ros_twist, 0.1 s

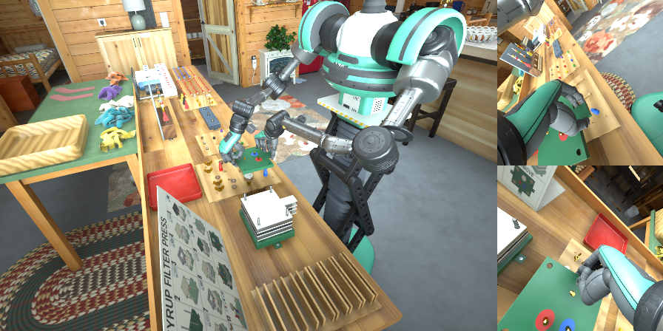R 434 -140 121, -26 2 -97, 96 -9 -26, 0, tips 21 44 80, 17 49 125, 6 43 74, -10 40 66, -22 39 60. L 291 -127 129, 0 0 -100, 9 100 0, 26, tips 15 -24 124, 23 -65 125, 5 -65 125, -10 -43 56, -22 -42 51. Base. Camera 735 661 719, -33 -74 -58, -90 44 -5

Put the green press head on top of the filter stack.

right_twist: {linear: {x: 0.056, y: 0.197, z: 0.027}, angular: {x: 0.00, y: -0.01, z: 0.03}}
right_gripper: {position: 0.000}
right_thumb: {thumb_x: 0.000, thumb_y: 0.000, thumb_z: 0.000}
right_index: {index_x: 0.000, index_y: 0.000, index_z: 0.000}
right_middle: {middle_x: 0.000, middle_y: 0.000, middle_z: 0.000}
right_ring: {ring_x: 0.000, ring_y: 0.000, ring_z: 0.000}
right_little: {little_x: 0.000, little_y: 0.000, little_z: 0.000}
left_twist: {linear: {x: 0.058, y: 0.196, z: 0.022}, angular: {x: 0.00, y: 0.00, z: 0.00}}
left_gripper: {position: 0.011}
left_thumb: {thumb_x: 0.000, thumb_y: 0.000, thumb_z: 0.000}
left_index: {index_x: 0.000, index_y: 0.000, index_z: 0.000}
left_middle: {middle_x: 0.000, middle_y: 0.000, middle_z: 0.000}
left_ring: {ring_x: 0.000, ring_y: 0.000, ring_z: 0.000}
left_little: {little_x: 0.000, little_y: 0.000, little_z: 0.000}
cmd_vel: {linear: {x: 0.000, y: 0.000}, angular: {z: 0.00}}
